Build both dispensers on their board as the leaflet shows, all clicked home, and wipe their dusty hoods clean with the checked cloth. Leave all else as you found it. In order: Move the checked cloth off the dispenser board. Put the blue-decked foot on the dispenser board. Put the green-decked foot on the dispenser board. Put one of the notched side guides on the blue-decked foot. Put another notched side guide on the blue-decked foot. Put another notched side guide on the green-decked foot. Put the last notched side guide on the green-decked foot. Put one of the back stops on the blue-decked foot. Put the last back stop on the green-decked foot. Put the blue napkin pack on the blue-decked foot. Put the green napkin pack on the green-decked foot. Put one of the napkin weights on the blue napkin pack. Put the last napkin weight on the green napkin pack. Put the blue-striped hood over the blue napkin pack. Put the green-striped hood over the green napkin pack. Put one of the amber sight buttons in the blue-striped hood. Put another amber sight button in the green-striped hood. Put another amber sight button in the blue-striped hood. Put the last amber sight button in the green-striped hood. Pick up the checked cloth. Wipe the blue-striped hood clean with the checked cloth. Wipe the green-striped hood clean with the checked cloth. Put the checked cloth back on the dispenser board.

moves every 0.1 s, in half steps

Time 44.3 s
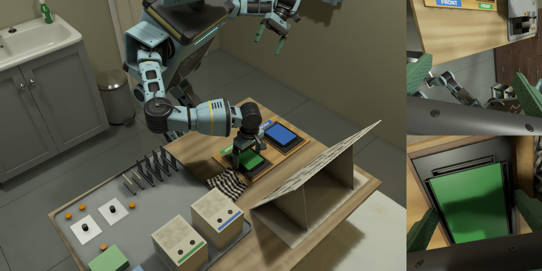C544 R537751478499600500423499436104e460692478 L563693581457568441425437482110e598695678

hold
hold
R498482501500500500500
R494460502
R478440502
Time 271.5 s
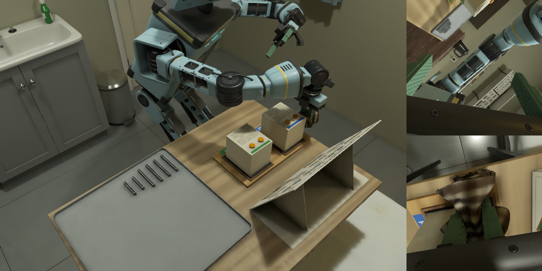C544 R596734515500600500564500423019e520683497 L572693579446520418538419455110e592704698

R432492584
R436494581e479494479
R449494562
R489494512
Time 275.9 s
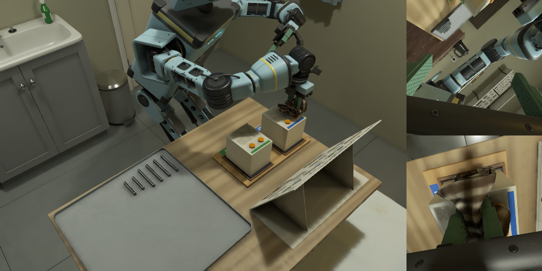C544 R581720513500600500564500423019e511677488 L572693579446520418538419455110e592704698

R438502449e434498452
R432504444
R437502447
R449502460
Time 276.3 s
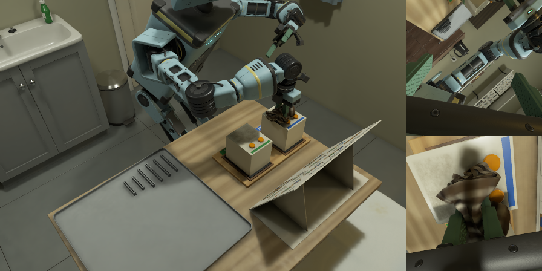C544 R568720502500600500564500423020e497677478 L572693579446520418538419455110e592704698

R487502491
R529502527
R556502553
R565504561
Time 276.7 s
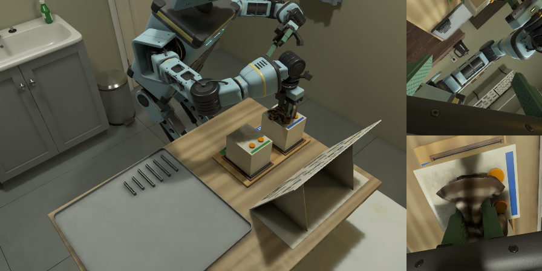C544 R574720508499600500563501423020e501677481 L572693579446520418538419455110e592704698

R560502558
R546502545
R508502514
R467502480
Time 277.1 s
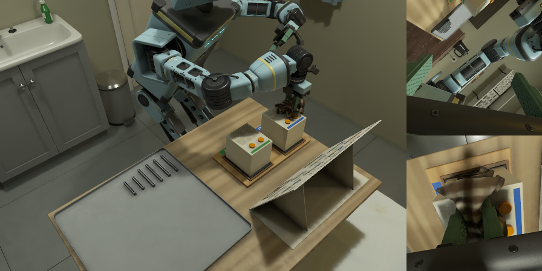C544 R580720514500600500564500423020e510677487 L572693579446520418538419455110e592704698

R438502457
R428502450
R433502453
R446502463
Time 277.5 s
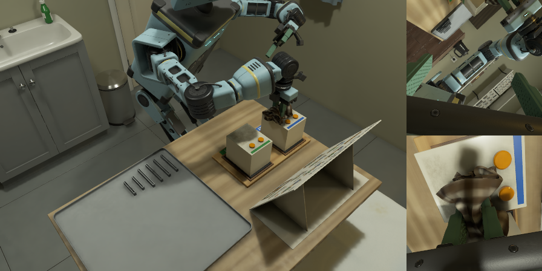C544 R566720505500600500563500423020e496678478 L572693579446520418538419455110e592704698

R485502498
R527502530
R554502551e562492534
R565502561e566490542
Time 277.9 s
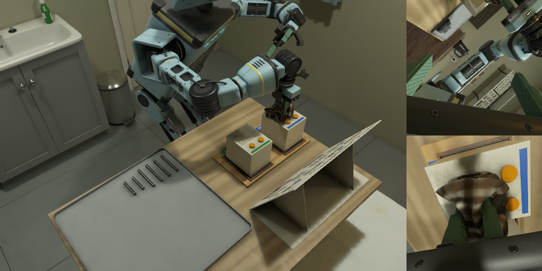C544 R572720511499600500563501423020e500678480 L572694579446520418538419455110e592704698

R560502558e562492543
R546502545
R508502512
R467500480
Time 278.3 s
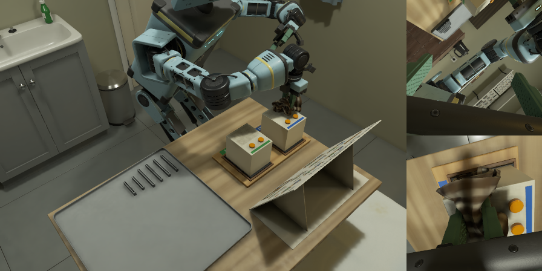C544 R577720518500600500564500423020e509676486 L572693579446520418538419455110e592704698

R438500457
R427502448
R433502453
R446502465
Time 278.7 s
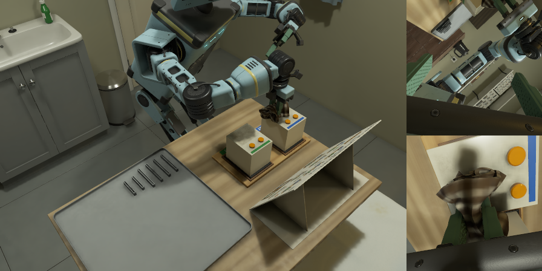C544 R563720508500600500564500423020e495678477 L572693579446520418538419455110e592704698

R487502498
R527502530
R555502553
R565502561
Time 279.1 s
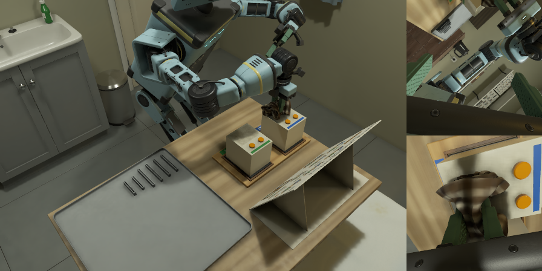C544 R569720514499600500563501423020e499678479 L572693579446520418538419455110e592704698

R562502557
R546502545
R508502514
R467502480
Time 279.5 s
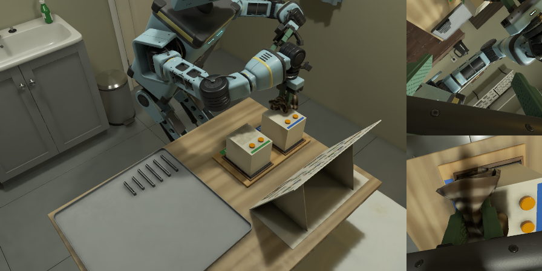C544 R575720521500600500564500423020e508677486 L572693579446520418538419455110e592704698

R440502457e438498457
R428502450
R431502453
R444502464
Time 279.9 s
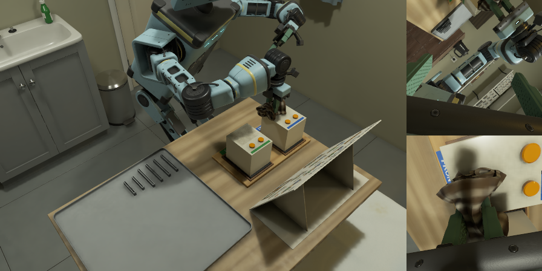C544 R561720511500600500563500423020e494678477 L572693579446520418538419455110e592704698

R486502496
R527502530
R555502553
R565502561
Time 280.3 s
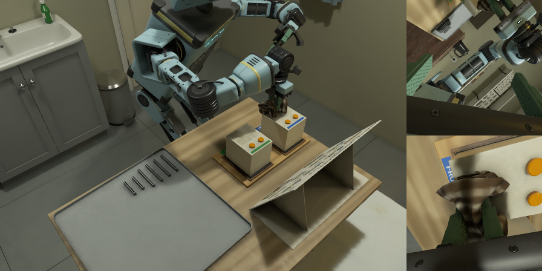C544 R566720517499600500563501423020e498678479 L572693579446520418538419455110e592704698

R562502557
R549502547
R510502512
R471502477
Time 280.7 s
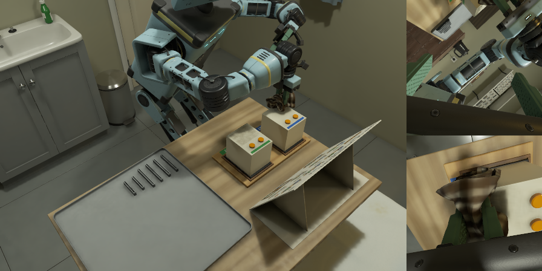C544 R572720523500600500564500423020e508677485 L572693579446520418538419455110e592704698

R443502454
R432502444
R437502447e431500461
R446502457e442498471
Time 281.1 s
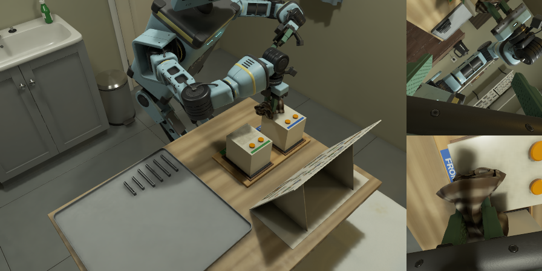C544 R559720513500600500563500423020e494678477 L572694579446520418538419455110e592704698

R468502474e467500485
Re488498495
hold
hold
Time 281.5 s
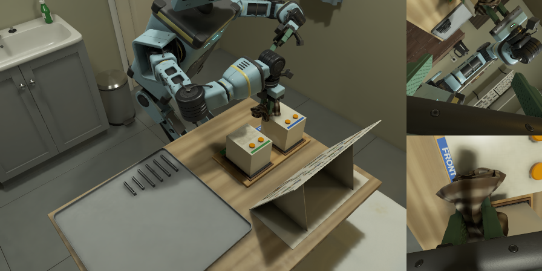C544 R556720510500600500564500423020e489678474 L572693579446520418538419455110e592704698

hold
R493484491
R482470480
R456470461
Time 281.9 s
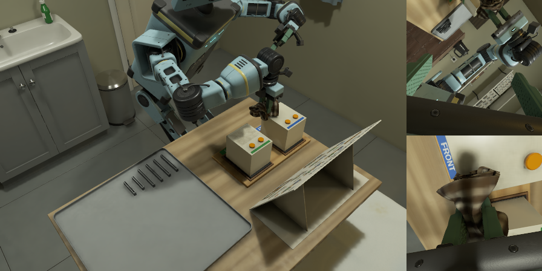C544 R554716508500600500564500423020e487676474 L572693579446520418538419455110e592704698

R432484444
R427498442
R436512450
R460524468
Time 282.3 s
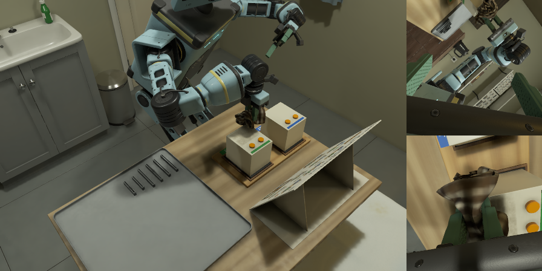C544 R539717496500600500563500423020e471678469 L572693579446520418538419455110e592704698

R482530487
R495522497
hold
hold
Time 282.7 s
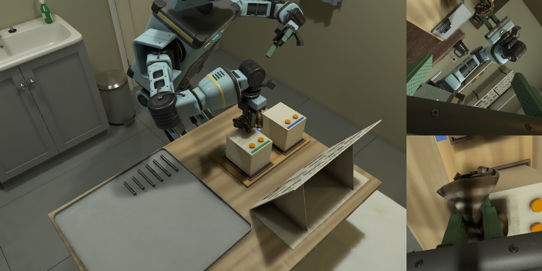C544 R538720495500600500564500423020e468680468 L572693579446520418538419455110e592704698

R478502481
R456502463
R438502451
R433502446e421500500
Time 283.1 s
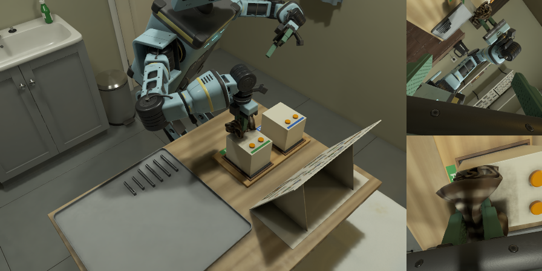C544 R531720489500600500564500423020e458680468 L572693579446520418538419455110e592704698

R436502450e422496503
R449502458
R490504488
R535504519
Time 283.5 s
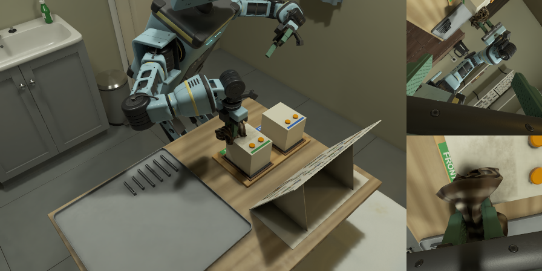C544 R523720482500600500563500423020e447680468 L571693579446520418538419455110e592704698

R564502542
R574502550
R569502547
R554502537
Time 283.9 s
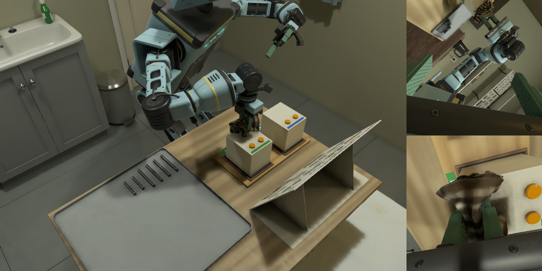C544 R536720491499600500563500423020e463680468 L572693579446520418538419455110e592704698

R516502506
R476502474
R448502448e434500496
R436504441e423496499
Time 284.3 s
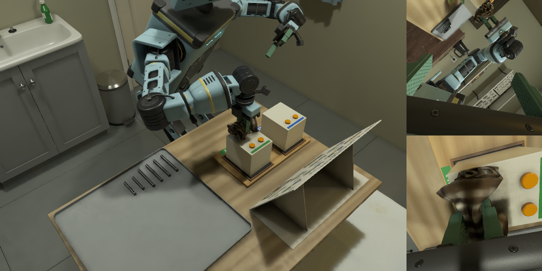C544 R533720487500600500564500423020e459680468 L572693579446520418538419455110e592704698

R440502444
R454502455
R494504487
R535502519
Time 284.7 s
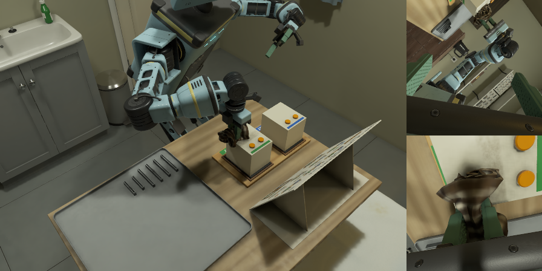C544 R525720479500600500563500423020e449680468 L572693579446520418538419455110e592704698

R564502542
R574502550
R572502548
R557502538
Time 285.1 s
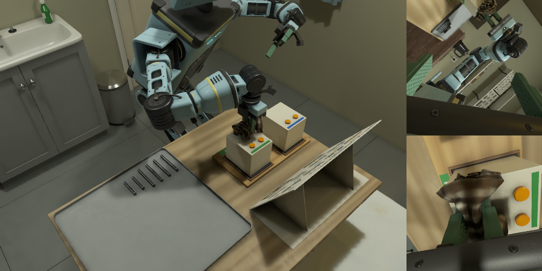C544 R539720488499600500564501423020e465680468 L572693579446520418538419455110e592704698

R516502506
R475502472
R448502450e436494495
R437502441e429494497
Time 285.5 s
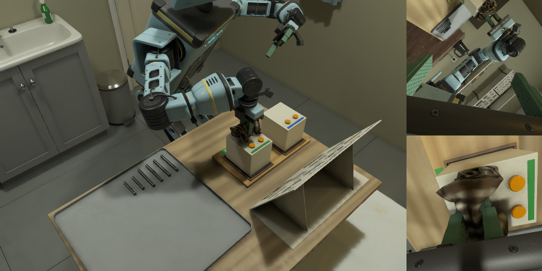C544 R533720482500600500564500423020e461680468 L572693579446520418538419455110e592704698

R440502444
R452502455
R492502488
R534502517
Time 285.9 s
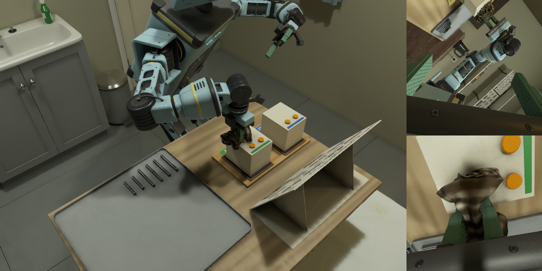C544 R526720476500600500563500423020e451680468 L572693579446520418538419455110e592704698

R565502540
R574502550
R572502550
R557502540
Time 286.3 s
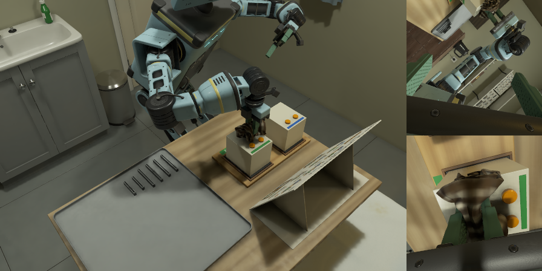C544 R541720485499600500563500423020e466680468 L572693579446520418538419455110e592704698

R516502506
R475502472
R448502448
R437502441
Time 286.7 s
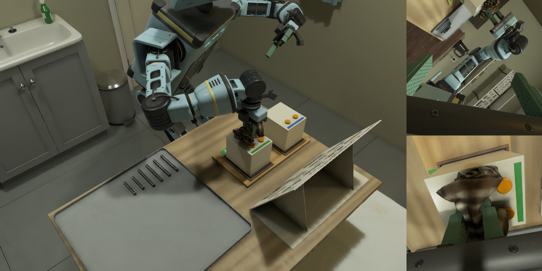C544 R536720479500600500563500423020e463680468 L572693579446520418538419455110e592704698

R440502444e433498498
R454502455e452492501
R492502488e492494500
R535502519e537500500
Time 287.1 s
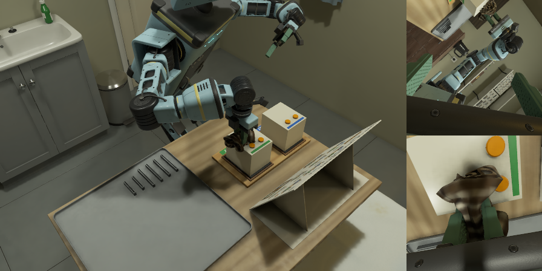C544 R530720473500600500563500423020e454679468 L572693579446520418538419455110e592704698

R564502542e566504500
R574502550e576498503
R570502549
R557502540
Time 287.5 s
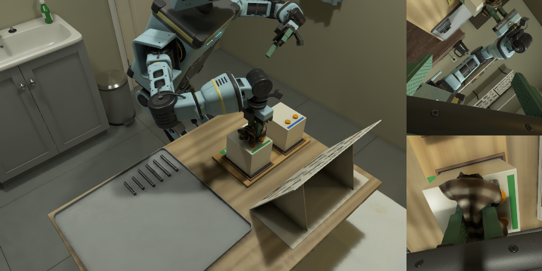C544 R543720482499600500563501423019e468679469 L572693579446520418538419455110e592704698

R519504507
R474502476
R443502454
R433502446
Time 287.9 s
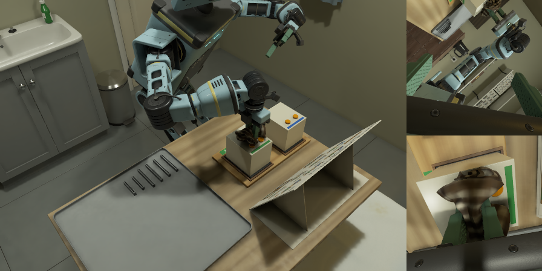C544 R538720477500600500564500423020e464680468 L572693579446520418538419455110e592704698

R435502448
R443502454
R465508471
hold
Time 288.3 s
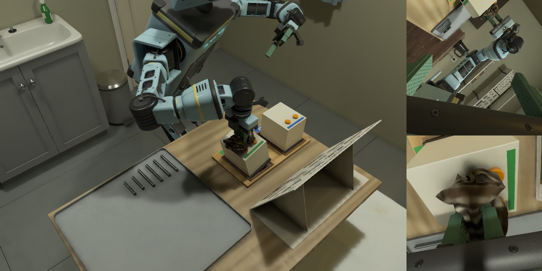C544 R529719470501600501564500423020e453680468 L572693579446520418538419455110e592704698

R496512495
hold
hold
hold
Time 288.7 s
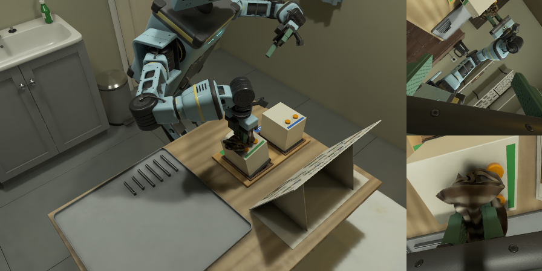C544 R529719470500600500564500423020e453680468 L572693579446520418538419455110e592704698

hold
hold
hold
hold
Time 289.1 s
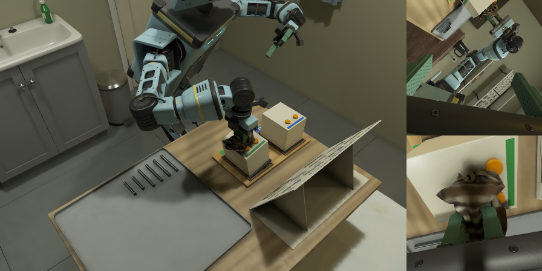C544 R529719470500600500564500423020e453680468 L572693579446520418538419455110e592704698

hold
R499506498
hold
hold
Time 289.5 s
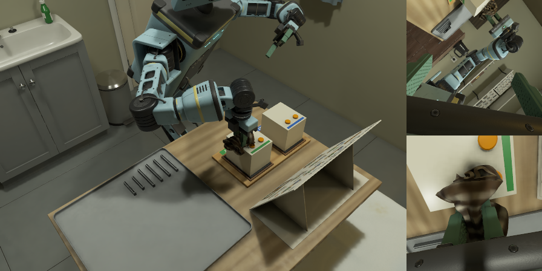C544 R528720469499600500563500423020e453681468 L572693579446520418538419455110e592704698

hold
hold
R500498500
R500482500
R501466496
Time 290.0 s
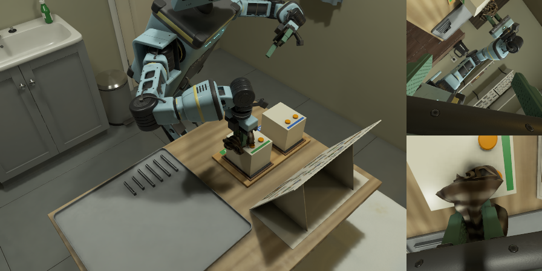C544 R528719469500600500563500423020e453680468 L572693579446520418538419455110e592704698

R497460482500496500500
R495466466500492500500
R490482443500488500500e498490501
R489498430500486500500e494492500
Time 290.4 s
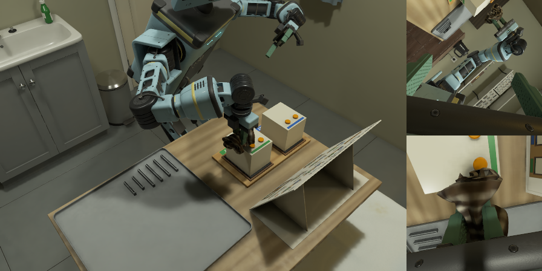C544 R527712462500600500568501426020e454678468 L572693579446520418538419455110e592704698

R490512443500488500500
R494520464498492501500
R499512484
hold
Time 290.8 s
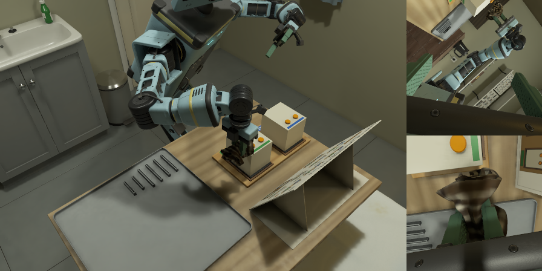C544 R526715453499600500572500430020e453678468 L572693579446520418538419455110e592704698

R500502500
hold
hold
R500500500500498500500
